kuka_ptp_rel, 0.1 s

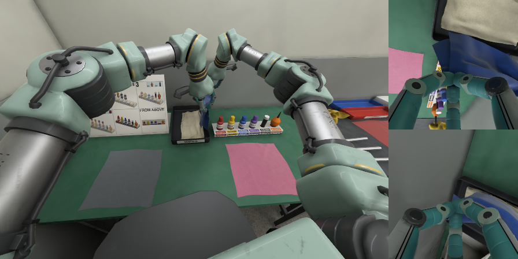R joints 100 36 -85 62 -126 92 26, 721 -309 198, 47 4 -88, -79 47 -40, 0, tips 0 -5 146, 7 1 147, -4 6 146. L joints 110 -13 -97 56 -94 87 75, 536 -210 195, 13 -27 -95, 85 53 -4, 0, tips 0 7 144, 5 -2 145, -9 -5 144. Torso joints 266. Base. Head -17 43. Camera 106 -28 506, 70 -21 -69, -30 -96 0

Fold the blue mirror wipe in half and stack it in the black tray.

R: PTP_REL {A1 -0.21, A2 0.27, A3 0.20, A4 0.11, A5 -0.03, A6 -0.50, A7 0.04}
R: GRIP(36.4)
L: PTP_REL {A1 -0.10, A2 -0.32, A3 -0.04, A4 -0.52, A5 -0.09, A6 -0.19, A7 -0.01}
